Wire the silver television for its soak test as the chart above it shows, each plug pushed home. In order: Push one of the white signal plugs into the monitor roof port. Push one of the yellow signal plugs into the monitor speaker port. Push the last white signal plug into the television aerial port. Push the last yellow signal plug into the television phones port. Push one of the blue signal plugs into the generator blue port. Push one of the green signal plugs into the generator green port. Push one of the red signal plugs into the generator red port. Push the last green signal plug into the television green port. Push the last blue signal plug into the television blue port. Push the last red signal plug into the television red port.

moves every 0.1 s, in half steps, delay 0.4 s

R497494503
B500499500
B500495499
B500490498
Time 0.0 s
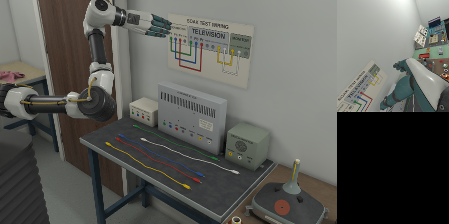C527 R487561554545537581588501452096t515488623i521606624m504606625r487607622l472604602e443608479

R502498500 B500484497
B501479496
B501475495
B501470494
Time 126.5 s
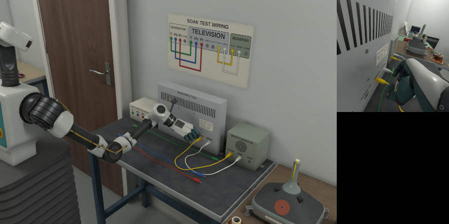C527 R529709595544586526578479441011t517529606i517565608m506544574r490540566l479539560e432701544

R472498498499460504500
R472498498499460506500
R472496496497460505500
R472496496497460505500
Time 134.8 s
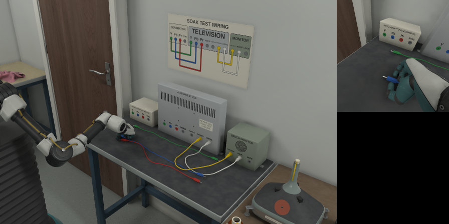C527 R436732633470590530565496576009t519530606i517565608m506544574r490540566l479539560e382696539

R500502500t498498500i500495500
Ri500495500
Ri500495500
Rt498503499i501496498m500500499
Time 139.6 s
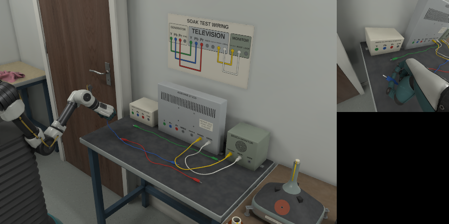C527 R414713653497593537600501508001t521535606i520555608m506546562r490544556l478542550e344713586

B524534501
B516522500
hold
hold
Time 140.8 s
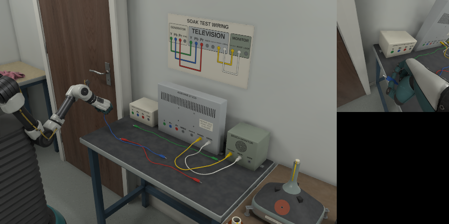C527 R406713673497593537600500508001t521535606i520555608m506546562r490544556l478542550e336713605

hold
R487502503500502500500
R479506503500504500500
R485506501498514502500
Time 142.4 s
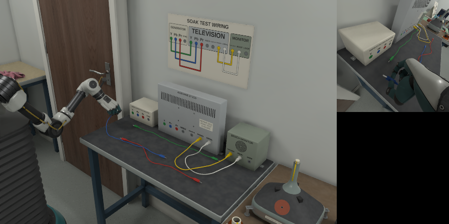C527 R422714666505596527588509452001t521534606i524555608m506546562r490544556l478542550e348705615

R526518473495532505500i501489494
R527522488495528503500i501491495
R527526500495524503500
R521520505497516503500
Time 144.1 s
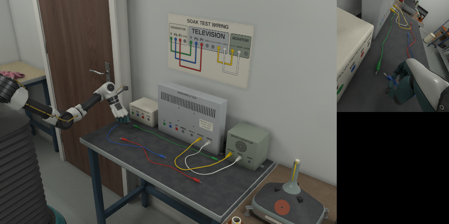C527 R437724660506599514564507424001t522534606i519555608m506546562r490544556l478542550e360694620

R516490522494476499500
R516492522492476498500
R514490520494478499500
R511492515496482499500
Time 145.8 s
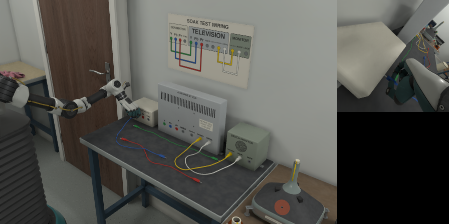C527 R449722672502600504588500452001t521534606i520555608m506546562r490544556l478542550e365683628

R501494504502500498500t503519488i502482486
R500492502507500495500t504521486i504480484
R500490502512500492500t505523484i505478482
R502494502510500494500
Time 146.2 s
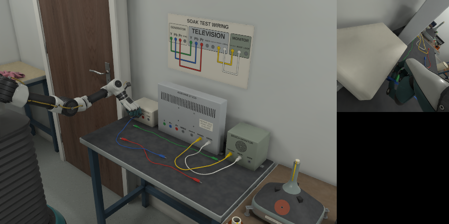C527 R449722673502600504588500452000t519535606i520556608m506545563r490544556l478542551e365681629

hold
hold
R497496497
R490496490
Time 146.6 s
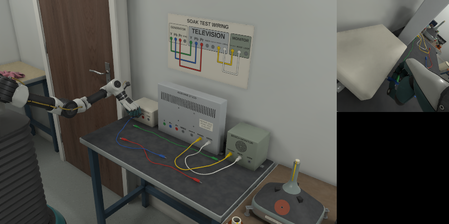C527 R449722673505599510588500452000t519535606i519556609m506545563r490544556l478542551e364685627

R485496482
R480494479t502519488i504481486m500501499r500500499l501500499
R477494476t502515491i504485490m500501498r500500498l500500499
R477496476t501510494i502489493
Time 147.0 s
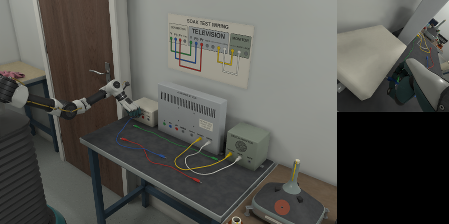C527 R449722673506599511588500452000t520535606i519556608m506545563r490544556l478542551e364687626

R479496477i502490493r500500499
R478496479t501510494m500500501
R479496477
R480496479
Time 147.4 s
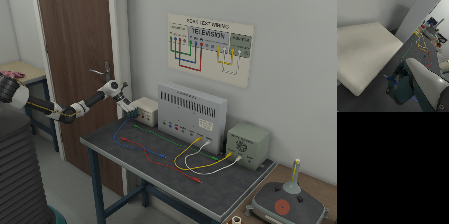C527 R445722669506599511588500452000t520535606i519555608m506546562r490544555l478542550e362692621

R482498480i500489492r500500501l501500501
R483498484
R490496490498500500500
hold
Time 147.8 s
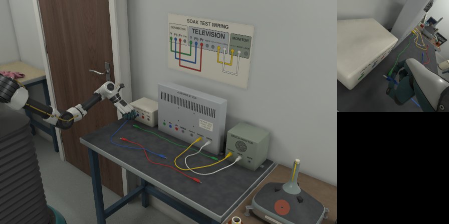C527 R441722664506599511588500452001t520535606i521555608m506546562r490544554l477542550e360697617

hold
hold
Ri501490494
hold
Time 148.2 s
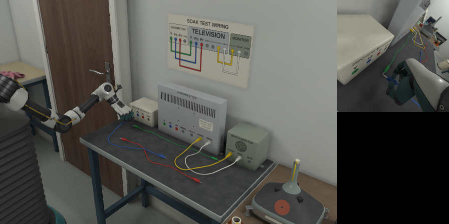C527 R439722661506599510588499452001t521534606i520555608m506546562r490544556l478542551e358699615

hold
hold
hold
hold
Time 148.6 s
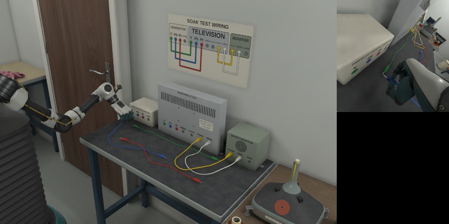C527 R439722661506599510588499452001t521534606i519555608m506546562r490544556l478542551e358699615

R511496517504504499500
R526496532507510497500
R532498542507514497500
R530498540507512497500
R526496532t501512493
R519494523502502498500
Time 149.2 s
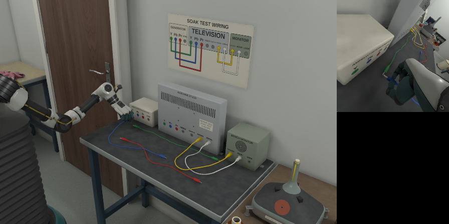C527 R441722663507599512587500450001t521534606i519555608m506546562r490544556l478542551e360696618

R511494515t501511494
R506494512
R506496510
R506496508
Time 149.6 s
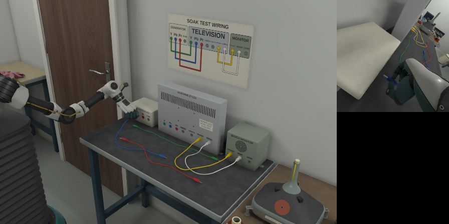C527 R448722671509599514583501445001t521534606i519555608m506546562r490544556l478542551e363688625

Rt501513492i503488493
R499496504t501516491i503486491
Rt502518489i504484489
Rt501520487i504482487
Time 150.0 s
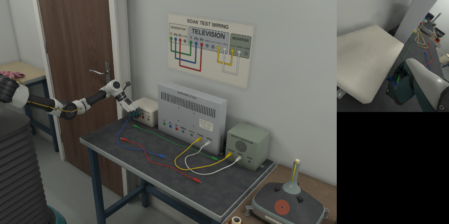C527 R450722674509599514583501444001t521534606i519555608m506546562r490544556l478542551e364685627

Rt502522484i505480485
Rt502523483i505479484
R498494502
R503496507500502500500
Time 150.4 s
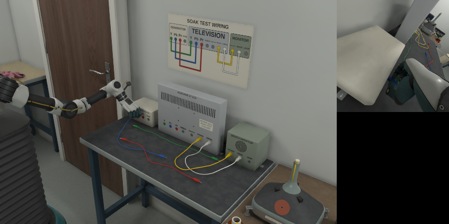C527 R450722674509599515583501444001t521534606i519555608m506546562r490544556l478542551e364684627

R505496513502504500500
R505496513510504510500
R507496514519502523500
R508496512526500528500
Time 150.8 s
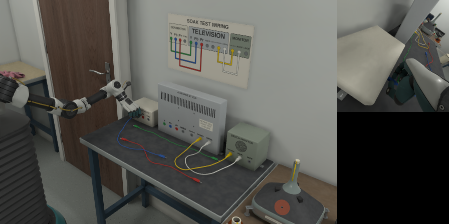C527 R450722674509599514583501444001t521535606i519555608m506546562r490544556l478542551e365683628

R504496509525500526500
R502496511507498506500
R501494513487498485500
R499494512476500472500t501523483i505479483
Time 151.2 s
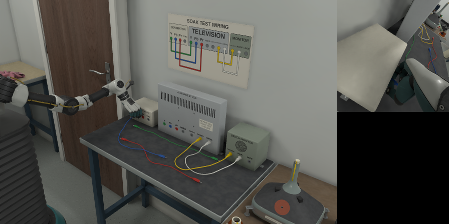C527 R451722676496597525580518443001t520535606i519555608m506546562r490544556l478542551e369679628

R501496515476500472500
R501496513486498480500
R502496511498498491500
R497498503513500489500
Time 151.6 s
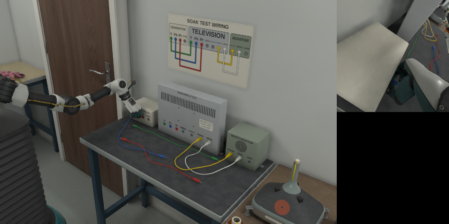C527 R451722676499597523581515443000t520535606i519555608m506546562r490544556l478542551e369679628

R495498497524500483500
R493498496530498478500
R493496496530498478500
R494496499520500486500
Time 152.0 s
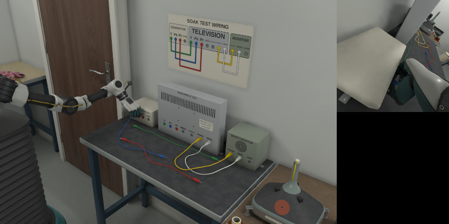C527 R451722676512598518581501442000t519535606i519556608m506546562r490544556l478542551e365683629

hold
R494494501
hold
Rt501518488i504482487
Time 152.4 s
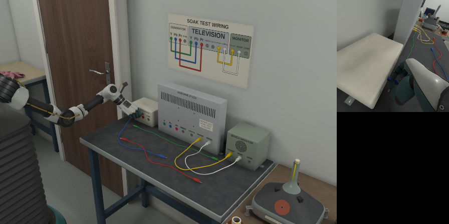C527 R452722676524591534582500442000t519535607i519556608m506546562r490544556l478542551e361693621

Rt500507496i501493496
Rt500499500i500501500
Rt500497500i500503500
Rt500494501i499505499
Rt499492500i499509499m500499505r500498504l501498503
Rt499496500i499507499m500499506r500497506l501497505
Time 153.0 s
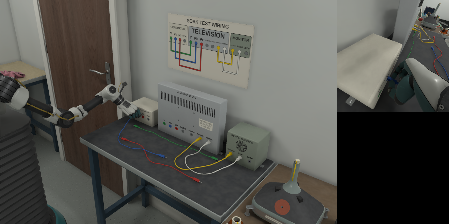C527 R451722676524590535582501442001t519535606i518556609m506546562r490544556l478542551e360695620

Ri500504500m500498508r500496505l501498506
R498496498t499501500m500499507r500499505
R497488497i500499500r500500504l500500504
R494480492m500500503l500500502
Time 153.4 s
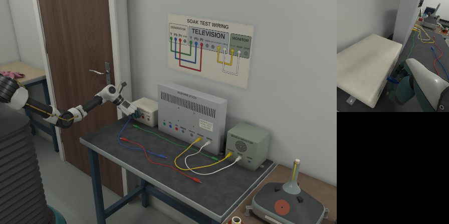C527 R451722676525590536582501442011t519528607i518563608m506545565r490542558l478541552e360695620

R485470484t500501500m500500502r500500502l500500502
R479462477r500500502
R474462470500494498500
R475468464500488498500
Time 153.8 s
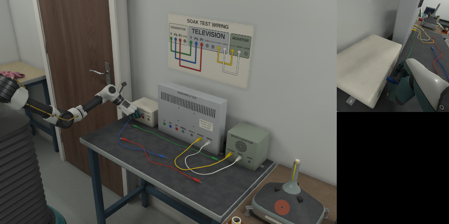C527 R451721676525590536582501442011t517529607i518565608m506544573r490540564l478539558e360695619

R485484468500478500500
R499494477500470500500
R508504483500464500500
R511506486500462498500
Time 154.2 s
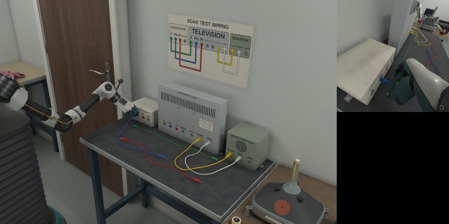C527 R446714670524590537584500446010t518529607i518565608m506543574r490540566l478539559e359700613

R511506486500462498500
R511506486500462498500
R509506486500462500500
R509506486500460500500
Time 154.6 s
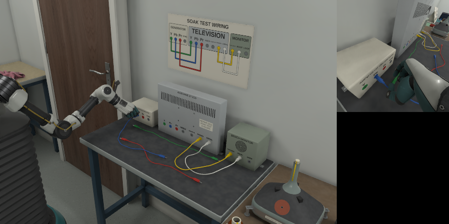C527 R447715666516590541593500464010t518529607i518565608m506543574r490540566l478539559e361702605

R509506486500462498500
R509506486500462498500
R505506485500462498500
R505504485500462498500
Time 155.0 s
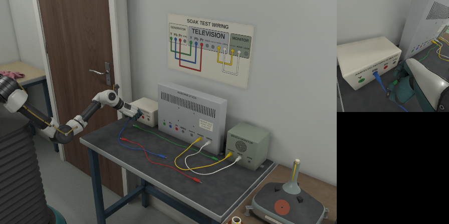C527 R449717664504590544600499491010t518529607i518565608m506543574r490540566l478539559e366703594

R503504484500462498500
R505502487500462500500
R505502489500460500500
R506502491500460498500
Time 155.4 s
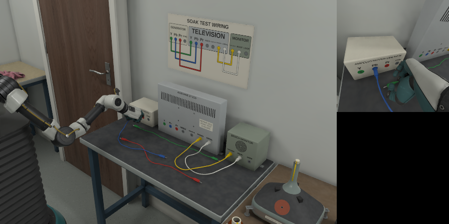C527 R451719661493590543598498519010t518529607i518565608m506543574r490540566l478539559e372700583

R506504491500462498500
R508502494500462498500
R509502496500462498500
R511502496498464500500
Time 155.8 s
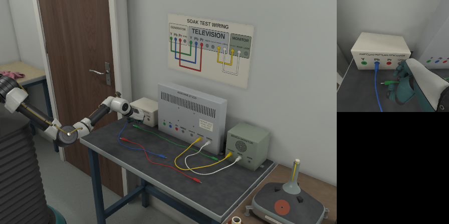C527 R452721658481590539587498549010t518529607i518565608m506543574r490540566l478539559e379694576

R509500498498472500500
R506498501500482498500
R502498500500490498500
hold
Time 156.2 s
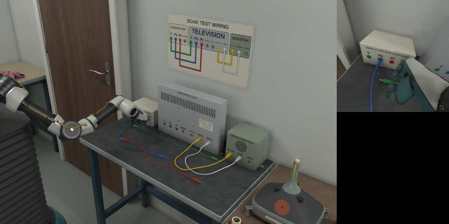C527 R454722657473590534573497568010t518529607i518565608m506543574r490540566l478539559e383690577

hold
hold
R492506506500498500500
R489518514
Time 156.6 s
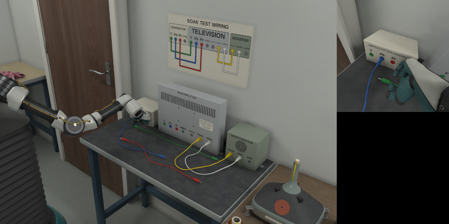C527 R455723657469590530565497576010t518529607i518565608m506543574r490540566l478539559e386685583

R488526518500496500500
R488530518500496498500
R492526510
R495522505
R498514500500500500500
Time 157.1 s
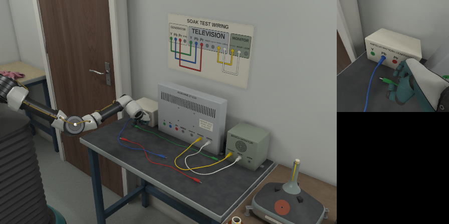C527 R454726659469590529564497577010t518529607i518565608m506543574r490540566l478539559e385686584

R496510499
R496504499
R496504499
hold
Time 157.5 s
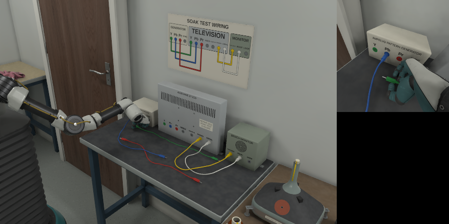C527 R453732661469591529562496578010t518529607i518565608m506543574r490540566l478539559e384687588

hold
Rt499504500i501495500
hold
hold
Ri500495500
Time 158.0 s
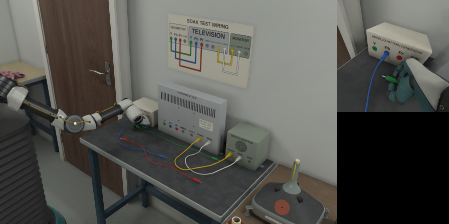C527 R454732661469591529562496578010t519529606i518565608m506543574r490540566l478539559e384687589

Ri500495500
Rt498500500i500495500
Rt499499500i501495500
Rt499505499i501496498r500500499
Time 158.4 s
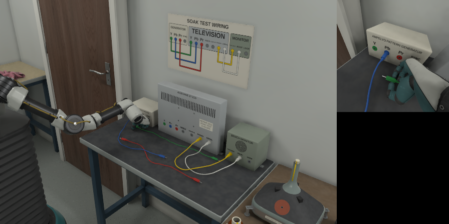C527 R453732660469591529562497578006t519531606i518560608m506543574r490540566l478539559e384687589

Rt500515494i502488492m500500497r500500497l501500498
Rt501524487i504482485
Rt502523487m500500497r500500497l501500497
Rt502524485i503479484m500500497r500500497
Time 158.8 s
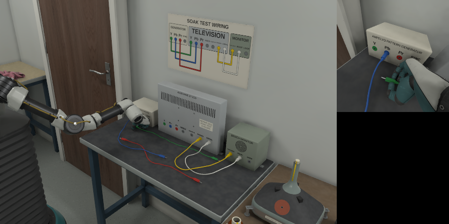C527 R454732661469591529562496578004t519530606i519555608m506543574r490540566l478539559e384687589

R496498501t502524485m500500497l501500498
R496490499t503524484m500500497r500500497l500500498
R495478497i505478483m500500497l500500498
R493464496t503523485i505479484m500500497r500500497l500500498
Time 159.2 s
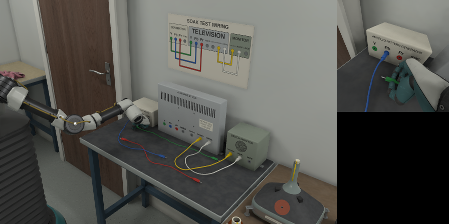C527 R453732661469591529562496578000t519534606i519555607m506543571r490540563l479540557e384687589

R490454492t501518489i504482487m500500497r500501497l500501498
R488454489t500514492i503486491m500500497l500501498
R492464492t500511494i503489493m500500497r500501497l500501498
R495480497m500501498l500501498
